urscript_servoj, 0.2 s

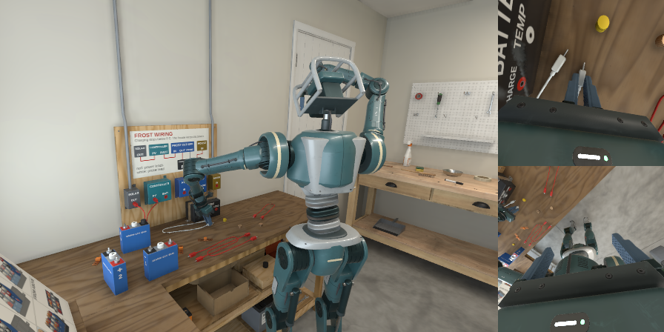R joints 159 21 -114 80 -30 108 -126, 337 -103 638, 0 0 -100, 0 -100 0, 110. L joints 59 65 -95 74 110 -43 -64, 455 410 18, 17 -31 -93, -85 -52 2, 11. Torso joints 492. Base. Camera -898 559 654, 94 -26 -22, -26 -97 3
servoj([2.7683, 0.3737, -1.9963, 1.4028, -0.5182, 1.8768, -2.1924]) # right
rq_move(0) # right
servoj([1.0232, 1.1336, -1.6573, 1.2874, 1.9143, -0.7520, -1.1084]) # left
rq_move(230) # left
set_torso([0.492])
set_base([0.000, 0.000, 0.0000])

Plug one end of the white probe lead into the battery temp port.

servoj([2.7688, 0.3742, -1.9962, 1.4036, -0.5181, 1.8767, -2.1920]) # right
servoj([1.0330, 1.1467, -1.6545, 1.3023, 1.9083, -0.7626, -1.1006]) # left
rq_move(255) # left
set_base([0.000, 0.000, -0.0001])
